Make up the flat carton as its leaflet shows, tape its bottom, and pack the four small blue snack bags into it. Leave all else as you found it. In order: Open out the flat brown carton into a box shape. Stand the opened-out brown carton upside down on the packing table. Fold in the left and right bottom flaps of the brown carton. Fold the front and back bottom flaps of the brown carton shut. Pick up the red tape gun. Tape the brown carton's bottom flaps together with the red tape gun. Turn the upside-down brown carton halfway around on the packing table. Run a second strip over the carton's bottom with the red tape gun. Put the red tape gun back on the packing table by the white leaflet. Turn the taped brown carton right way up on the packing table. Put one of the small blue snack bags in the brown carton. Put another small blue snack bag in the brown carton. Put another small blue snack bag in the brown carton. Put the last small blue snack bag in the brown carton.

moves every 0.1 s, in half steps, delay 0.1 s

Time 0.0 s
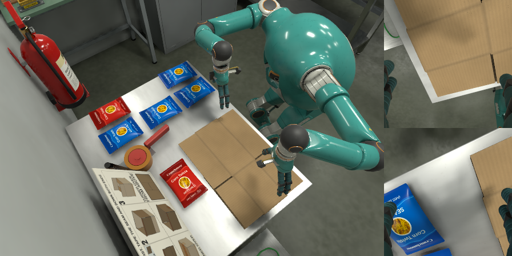C559 R518719426500600500524500403126t500425646i512574647m488574647e504692491 L557707328500600500475500597126t500575645i512426647m488426647e625681329

hold
R500496500 L500496500
R500484500e503486501 L500486500e500490500
R500470500e506470501 L501472502e500476500
R502460499e507458503 L501458502e503460501
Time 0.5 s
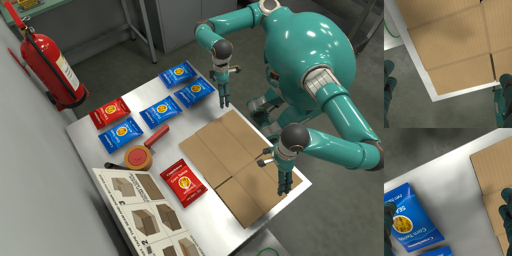C559 R518716426500600500524500403126t500425646i512574647m488574647e504689491 L558703328500600500475500597126t500575645i512426647m488426647e625679329

R502452499499500503500e508452502 L500450500499500503500e501454502
R500440500e509446499 L500442500e499450503
R500446500e507452500 L500448500e499452503
R500458500e508460502 L500458500e498460501
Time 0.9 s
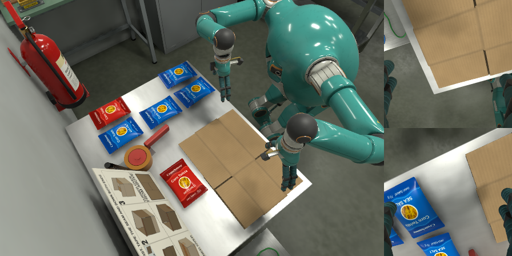C559 R518704425499600500524500403126t500425646i512574647m488574647e506678491 L558691328498600500475500597126t500575645i512426647m488426647e625668329

R500460500e509460503 L500460500e501458502
R500458500e509456503 L500458500e504452502
R501458502e509458503 L501458502e505448504
R501462502e511460502 L501460502e508450504
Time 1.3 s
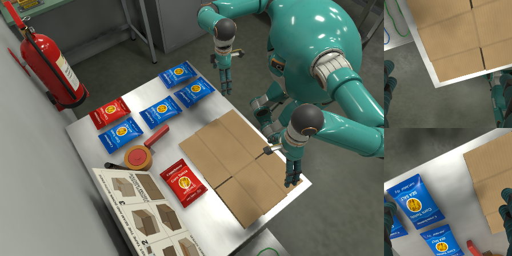C559 R518694426499600500524500403126t500425646i512574647m488574647e508668492 L558682328498600500475500597126t500575645i512426647m488426647e625658330

R500464500e512460504 L500464500e509448503
R500458500e515454504 L500458500e512440507
R500458500e518454505 L498460501e513434508
R500462500e521456506 L498462501e515428512
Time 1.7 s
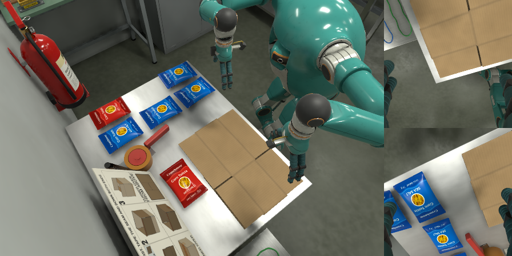C559 R518686426499600500524500403126t500425646i512574647m488574647e512659493 L558673328499600499475500597126t500575645i512426647m488426647e627645331

R499470498e523460506 L498468501e517416515
R499484498e523470506 L500482500502500499500e519408521
R498500501501500497500e515492504 L497498499e508436516
Re504508499 L497506499501500497500e499478506
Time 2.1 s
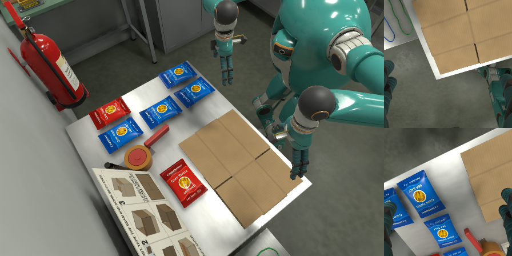C559 R518681426500600500525500403126t500425646i512574647m488574647e516652494 L558669328499600500475500597126t500575645i512426647m488426647e631627335

R497506499
hold
hold
hold
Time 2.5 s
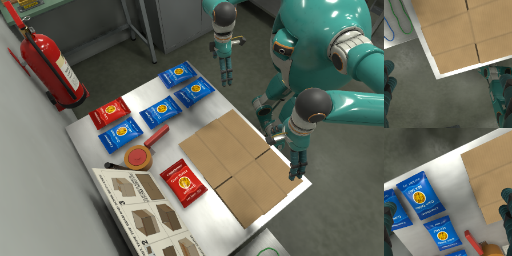C559 R518682426500600500524500403126t500425646i512574647m488574647e516654493 L557670328500600500475500597126t500575645i512426647m488426647e630627335

B500502502
R500498500 B501506505
B503511510
B504516514
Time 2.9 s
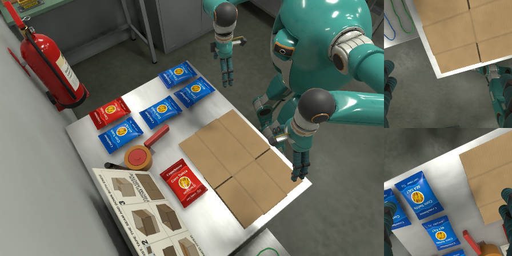C559 R519682422500600500526500403126t500425646i512574647m488574647e516654489 L560669325500600500473500596126t500575645i512426647m488426647e632627333

B505521518
B506525522
B507528526
B508531529
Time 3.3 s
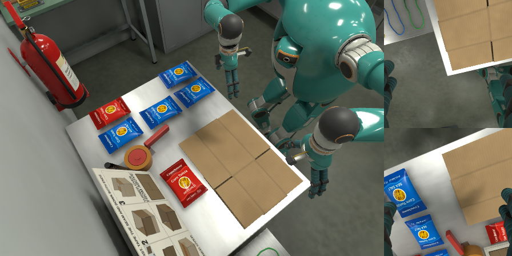C559 R522682405500600500532500405126t500425646i512574647m488574647e515653472 L570669310500600500467500594126t500575645i512426647m488426647e642628323

B508534531
B508536532
B509537533
B509537533
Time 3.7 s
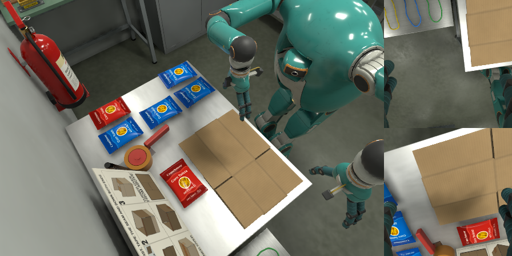C559 R530682379500600500541500409126t500425646i512574647m488574647e516653446 L586669290500600500458500591126t500575645i512426647m488426647e656628310

B508536532
B508534531
B507532529
B507529527
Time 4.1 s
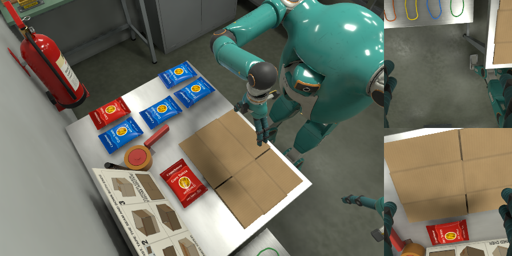C559 R540682356500600501550500413126t500425646i512574647m488574647e520653421 L604669272500600500450500586126t500575645i512426647m488426647e672628299

B506526524
B506522520
B505518516
B503513512
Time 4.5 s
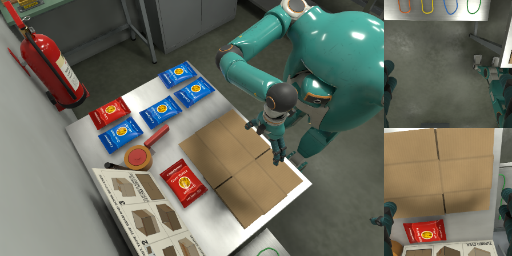C559 R547682340500600501555501417126t500425646i512574647m488574647e523653404 L617669261500600500444500583126t500575645i512426647m488426647e683628292

B502508507
L499498503
hold
hold
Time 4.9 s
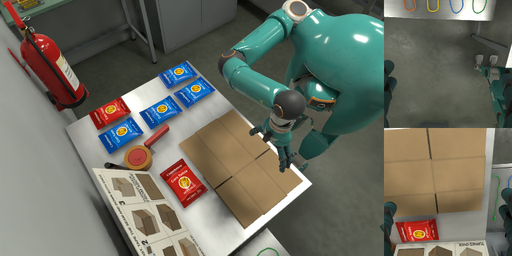C559 R549682338500600501556500417126t500425646i512574647m488574647e524653401 L619669259500600500443500582126t500575645i512426647m488426647e685627291

hold
hold
hold
L498502501501500502500
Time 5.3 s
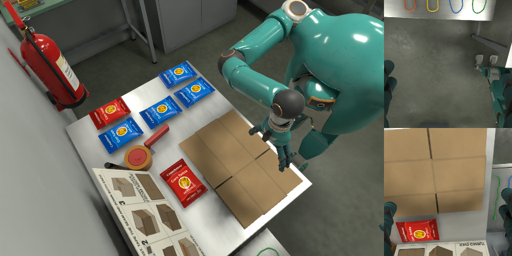C559 R549682338500600500556500417126t500425646i512574647m488574647e524653401 L619669259500600500443500582126t500575645i512426647m488426647e685627291

L496508505504502502500
L496516508511502505500
L493522512514504507500
L489528517518506512500
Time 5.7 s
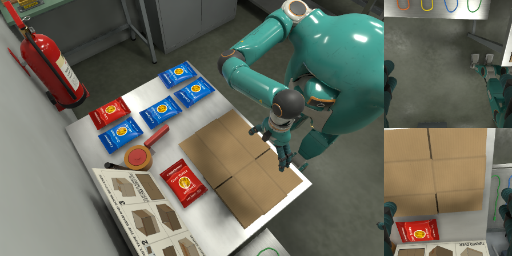C559 R549682338500600500556500417126t500425646i512574647m488574647e524653401 L618672261497600507445493583126t500575645i512426647m488426647e686629291

L485534524522506514500e509526492
L481540529525506517500e506530491
L473540535530506521500e505534489
L468542538534506523500e502534489
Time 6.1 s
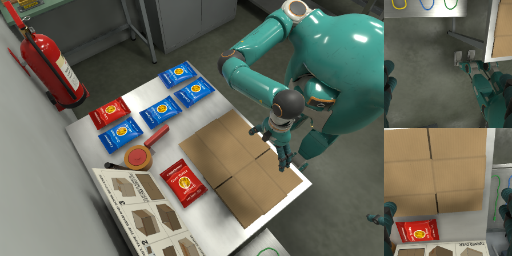C559 R549682338500600500556500417126t500425646i512574647m488574647e524654401 L614681268485595526451470582126t500575645i512426647m488426647e687635289

L461540543535506524500e499536488
L456538546537504526500e497540488
L450534548538504528500e494542487
L446530548538502528500e488540486
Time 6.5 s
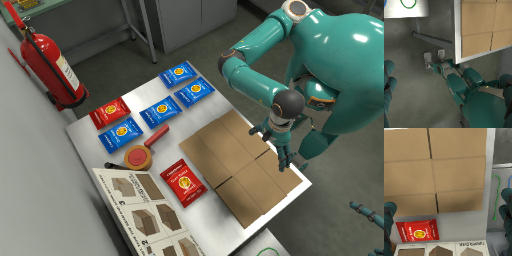C559 R549682338500600501556500417126t500425646i512574647m488574647e524654401 L604689278469580551463440571126t500575645i512426647m488426647e686643286

L442524550538500528500e483536485
Re501502497 L442522550538500525500e480538487
L443518548536498522500e477538487
L441514544533496521500e472530487
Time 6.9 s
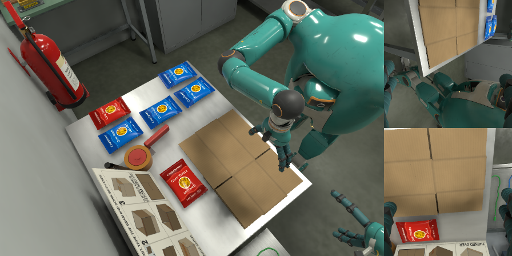C559 R549682338500600500556500417126t500425646i512574647m488574647e524654401 L591693289456556570476417551126t500575645i512426647m488426647e682652283

L444514542531496518500e471526488
L446508538527494516500e472522490
L451512535527494511500e476524492
L455508530523494509500e473518492
